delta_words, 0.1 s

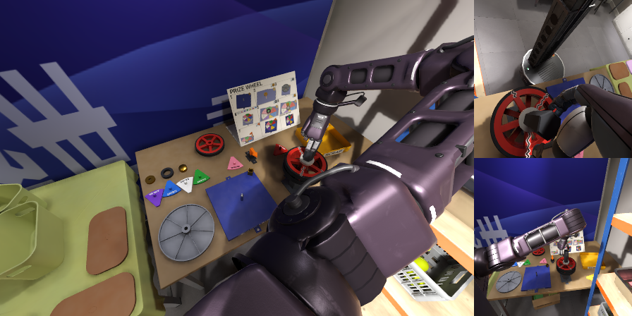R 258 415 425, 20 91 37, -45 42 -78, 51, tips 13 8 105, 20 72 105, 5 70 105, -8 35 49, -18 33 45. Base. Head -48 50. Camera 699, 0 77 64, 100 0 0

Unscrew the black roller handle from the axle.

R left 1 up 1 cw 23 close 1t500501500i500498500m500500500r500500505l500500502 B500500500
